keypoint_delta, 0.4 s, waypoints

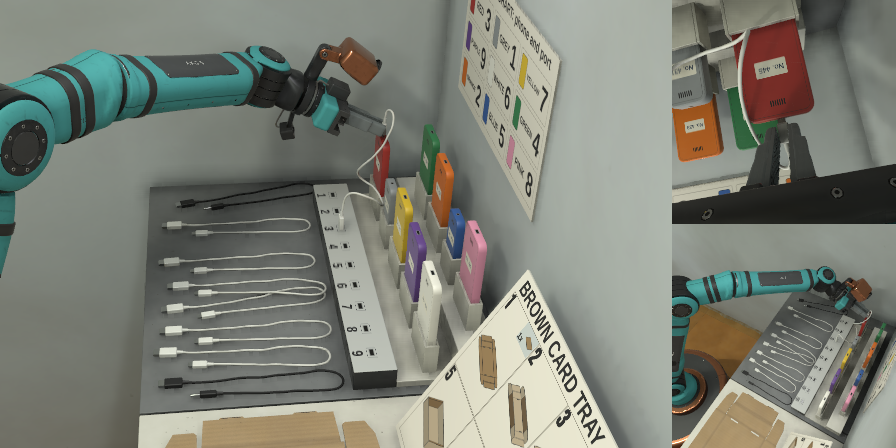R 98 791 1481, 89 44 12, -13 0 99, 11. Base. Camera 976, 2 56 83, 100 -3 0

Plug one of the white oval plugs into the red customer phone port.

R501511500497502510500502489
